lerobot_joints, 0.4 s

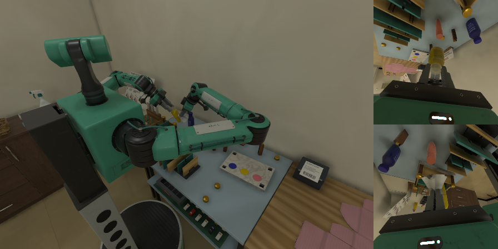R joints 88 37 -84 113 -70 66 130, 475 -12 246, -18 53 -83, -86 -50 -13, 3. L joints 87 44 -77 141 66 -68 34, 436 36 291, 41 -54 -73, 88 45 17, 28. Torso joints 660. Base. Camera -124 -667 772, 58 59 -56, 69 -72 -6
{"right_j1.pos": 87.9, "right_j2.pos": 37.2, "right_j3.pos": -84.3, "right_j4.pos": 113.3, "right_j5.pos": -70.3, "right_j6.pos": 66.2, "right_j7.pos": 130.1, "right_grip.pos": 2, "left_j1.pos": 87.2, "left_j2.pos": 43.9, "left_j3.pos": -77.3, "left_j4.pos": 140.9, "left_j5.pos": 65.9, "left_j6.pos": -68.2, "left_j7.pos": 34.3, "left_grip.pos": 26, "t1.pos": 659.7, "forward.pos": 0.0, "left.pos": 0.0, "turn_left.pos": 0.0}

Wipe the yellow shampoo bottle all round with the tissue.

{"right_j1.pos": 90.4, "right_j2.pos": 35.1, "right_j3.pos": -82.6, "right_j4.pos": 113.3, "right_j5.pos": -67.8, "right_j6.pos": 68.0, "right_j7.pos": 132.9, "right_grip.pos": 3, "left_j1.pos": 87.5, "left_j2.pos": 44.0, "left_j3.pos": -77.7, "left_j4.pos": 140.4, "left_j5.pos": 66.8, "left_j6.pos": -67.4, "left_j7.pos": 29.9, "left_grip.pos": 0, "t1.pos": 659.6, "forward.pos": 0.0, "left.pos": -0.1, "turn_left.pos": 0.0}
